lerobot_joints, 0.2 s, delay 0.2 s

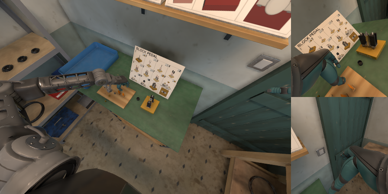R joints 113 61 -84 120 -115 98 -56, 539 -258 542, 49 29 -82, 50 -87 0, 96, tips 15 -12 123, 21 106 124, 4 106 125, -13 107 122. L joints 13 83 -36 116 63 -36 16, 464 365 145, 0 0 -100, -93 38 0, 21, tips 15 -21 124, 15 -72 125, 6 -43 74, -10 -40 66. Torso joints 452. Base. Head 31 64. Camera 213 32 775, 38 22 -90, 51 -86 0
{"right_j1.pos": 113.3, "right_j2.pos": 60.9, "right_j3.pos": -83.7, "right_j4.pos": 120.5, "right_j5.pos": -115.3, "right_j6.pos": 98.2, "right_j7.pos": -55.6, "right_grip.pos": 100, "right_thumb_x.pos": 14.9, "right_thumb_y.pos": -12.0, "right_thumb_z.pos": 123.1, "right_index_x.pos": 21.1, "right_index_y.pos": 105.7, "right_index_z.pos": 124.2, "right_middle_x.pos": 3.9, "right_middle_y.pos": 106.3, "right_middle_z.pos": 125.3, "right_ring_x.pos": -12.5, "right_ring_y.pos": 106.7, "right_ring_z.pos": 121.6, "left_j1.pos": 12.6, "left_j2.pos": 83.3, "left_j3.pos": -36.3, "left_j4.pos": 116.3, "left_j5.pos": 63.1, "left_j6.pos": -36.2, "left_j7.pos": 15.8, "left_grip.pos": 22, "left_thumb_x.pos": 15.1, "left_thumb_y.pos": -21.4, "left_thumb_z.pos": 124.5, "left_index_x.pos": 15.3, "left_index_y.pos": -72.1, "left_index_z.pos": 125.5, "left_middle_x.pos": 5.8, "left_middle_y.pos": -43.3, "left_middle_z.pos": 73.9, "left_ring_x.pos": -9.9, "left_ring_y.pos": -40.3, "left_ring_z.pos": 65.8, "t1.pos": 452.0, "forward.pos": 0.0, "left.pos": 0.0, "turn_left.pos": 0.0, "pan.pos": 30.5, "tilt.pos": 63.9}

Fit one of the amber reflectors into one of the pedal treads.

{"right_j1.pos": 113.3, "right_j2.pos": 60.8, "right_j3.pos": -83.7, "right_j4.pos": 120.5, "right_j5.pos": -115.4, "right_j6.pos": 98.3, "right_j7.pos": -55.6, "right_grip.pos": 100, "right_thumb_x.pos": 14.9, "right_thumb_y.pos": -12.0, "right_thumb_z.pos": 123.1, "right_index_x.pos": 21.1, "right_index_y.pos": 105.6, "right_index_z.pos": 124.3, "right_middle_x.pos": 3.9, "right_middle_y.pos": 106.3, "right_middle_z.pos": 125.3, "right_ring_x.pos": -12.6, "right_ring_y.pos": 106.7, "right_ring_z.pos": 121.6, "left_j1.pos": 5.8, "left_j2.pos": 90.2, "left_j3.pos": -39.0, "left_j4.pos": 115.8, "left_j5.pos": 40.7, "left_j6.pos": -30.7, "left_j7.pos": 52.3, "left_grip.pos": 22, "left_thumb_x.pos": 14.9, "left_thumb_y.pos": -21.3, "left_thumb_z.pos": 124.5, "left_index_x.pos": 15.2, "left_index_y.pos": -72.1, "left_index_z.pos": 125.9, "left_middle_x.pos": 5.7, "left_middle_y.pos": -43.4, "left_middle_z.pos": 74.1, "left_ring_x.pos": -9.9, "left_ring_y.pos": -40.3, "left_ring_z.pos": 65.9, "t1.pos": 452.0, "forward.pos": 0.0, "left.pos": 0.0, "turn_left.pos": 0.0, "pan.pos": 30.5, "tilt.pos": 63.9}
